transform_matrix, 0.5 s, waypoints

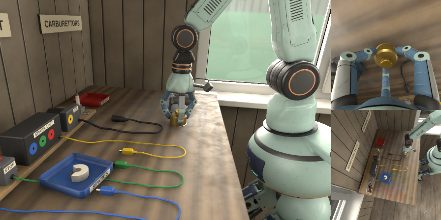R 313 0 23, 0 0 -100, 86 51 0, 50, tips 0 -33 146, 29 16 146, -28 16 146. Base. Camera 403 728 325, -6 -93 -36, -100 5 4
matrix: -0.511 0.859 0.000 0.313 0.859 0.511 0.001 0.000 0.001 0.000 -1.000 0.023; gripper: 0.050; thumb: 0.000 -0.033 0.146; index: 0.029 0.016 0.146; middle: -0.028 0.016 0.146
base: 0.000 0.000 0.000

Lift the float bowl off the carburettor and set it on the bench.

matrix: -0.512 0.859 -0.001 0.313 0.859 0.512 0.002 0.000 0.002 0.000 -1.000 0.025; gripper: 0.057; thumb: 0.000 -0.037 0.146; index: 0.032 0.018 0.146; middle: -0.031 0.018 0.146
